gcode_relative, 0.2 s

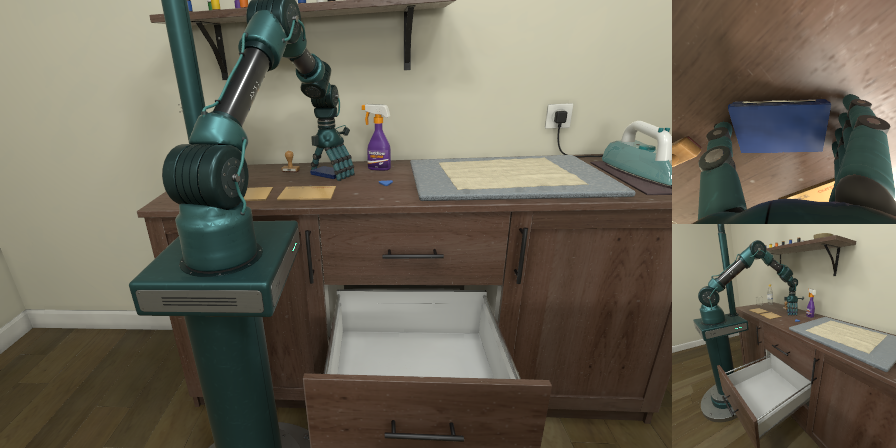R 186 621 817, 0 1 -100, 81 -59 -1, 126, tips 0 -76 145, 35 74 146, 12 74 146, -12 74 146, -35 74 146. Camera 370 -779 1209, -11 91 -39, 99 10 -6

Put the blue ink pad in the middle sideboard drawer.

G91 G1 X0.0 Y0.0 Z0.0 A0.0 B0.0 C0.0 S120.5
M100 (thumb) 0.0 6.9 0.0
M100 (index) 0.0 -6.3 -0.3
M100 (middle) 0.0 -6.3 -0.3
M100 (ring) 0.0 -6.3 -0.3
M100 (little) 0.0 -6.2 -0.3
